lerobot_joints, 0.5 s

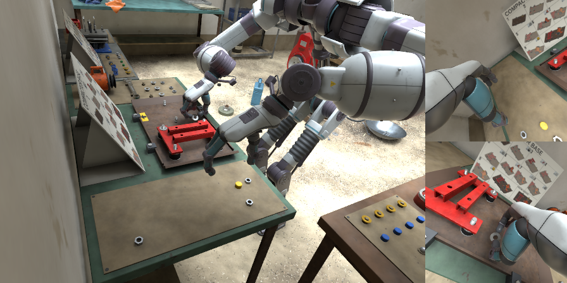R joints 58 38 -61 132 12 -95 68, 541 -51 27, 0 -1 -100, 100 0 0, 11, tips 25 35 134, 27 77 136, 9 54 86. L joints 118 83 -101 119 62 -51 41, 650 419 175, 0 0 -100, -100 9 0, 97, tips 22 0 153, 33 -117 155, 9 -116 155. Torso joints 452. Base. Camera 979 856 608, -42 -70 -57, -89 44 12
{"right_j1.pos": 57.9, "right_j2.pos": 37.9, "right_j3.pos": -61.5, "right_j4.pos": 131.9, "right_j5.pos": 12.2, "right_j6.pos": -95.4, "right_j7.pos": 68.0, "right_grip.pos": 9, "right_thumb_x.pos": 24.8, "right_thumb_y.pos": 34.5, "right_thumb_z.pos": 133.8, "right_index_x.pos": 26.7, "right_index_y.pos": 77.4, "right_index_z.pos": 135.6, "right_middle_x.pos": 8.6, "right_middle_y.pos": 54.4, "right_middle_z.pos": 85.9, "left_j1.pos": 117.5, "left_j2.pos": 82.6, "left_j3.pos": -101.1, "left_j4.pos": 118.9, "left_j5.pos": 61.9, "left_j6.pos": -51.4, "left_j7.pos": 41.5, "left_grip.pos": 81, "left_thumb_x.pos": 21.8, "left_thumb_y.pos": 0.4, "left_thumb_z.pos": 153.2, "left_index_x.pos": 33.4, "left_index_y.pos": -116.7, "left_index_z.pos": 154.6, "left_middle_x.pos": 8.9, "left_middle_y.pos": -116.5, "left_middle_z.pos": 154.5, "t1.pos": 451.6, "forward.pos": 0.0, "left.pos": 0.0, "turn_left.pos": 0.0}

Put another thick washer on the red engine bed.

{"right_j1.pos": 57.2, "right_j2.pos": 38.0, "right_j3.pos": -61.8, "right_j4.pos": 131.2, "right_j5.pos": 11.4, "right_j6.pos": -94.4, "right_j7.pos": 68.1, "right_grip.pos": 6, "right_thumb_x.pos": 25.0, "right_thumb_y.pos": 36.7, "right_thumb_z.pos": 133.0, "right_index_x.pos": 27.1, "right_index_y.pos": 75.0, "right_index_z.pos": 134.6, "right_middle_x.pos": 8.5, "right_middle_y.pos": 54.4, "right_middle_z.pos": 85.8, "left_j1.pos": 117.5, "left_j2.pos": 82.6, "left_j3.pos": -101.1, "left_j4.pos": 118.9, "left_j5.pos": 61.9, "left_j6.pos": -51.4, "left_j7.pos": 41.5, "left_grip.pos": 81, "left_thumb_x.pos": 21.9, "left_thumb_y.pos": 0.7, "left_thumb_z.pos": 153.1, "left_index_x.pos": 33.4, "left_index_y.pos": -116.5, "left_index_z.pos": 154.6, "left_middle_x.pos": 8.7, "left_middle_y.pos": -116.2, "left_middle_z.pos": 154.5, "t1.pos": 451.6, "forward.pos": 0.0, "left.pos": 0.0, "turn_left.pos": 0.0}
